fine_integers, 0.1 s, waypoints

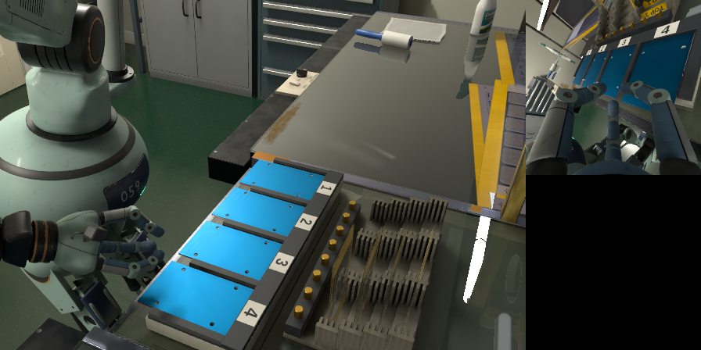R 237 -185 885, 63 67 -39, -6 -45 -89, 25, tips 0 -20 147, 18 10 147, -18 10 146. Base. Camera 612 -677 1428, -29 77 -57, 93 36 1
23746,-18491,88458,-19674,4929,-6627,2493,0,-2015,14698,1781,1038,14673,-1785,1036,14643,0,0,0

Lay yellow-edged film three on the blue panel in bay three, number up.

28783,-18194,91501,-22913,375,-4282,2521,0,-2064,14649,1812,1043,14661,-1643,1021,14604,-20,-1,-1
